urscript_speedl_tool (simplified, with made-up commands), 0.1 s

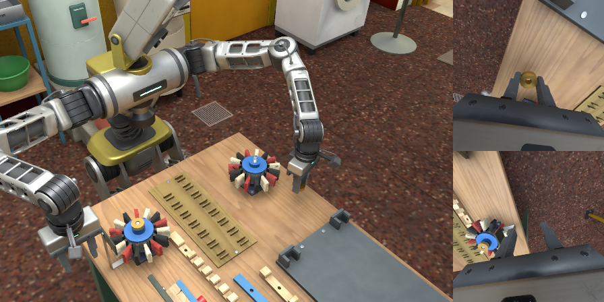R -301 823 554, 0 100 0, -78 0 -62, 50. L 243 950 909, 0 100 0, -62 0 -79, 32. Base. Camera 1010, 2 67 74, 100 -2 0

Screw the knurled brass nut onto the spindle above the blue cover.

right: speedl(in_tool([0.000, 0.000, 0.000, 0.00, 0.00, 0.00]), a=5)
right: rq_move(138)
left: speedl(in_tool([-0.154, 0.020, -0.177, -0.01, 0.03, -1.56]), a=5)
left: rq_move(201)
set_base([0.000, 0.000, 0.00])
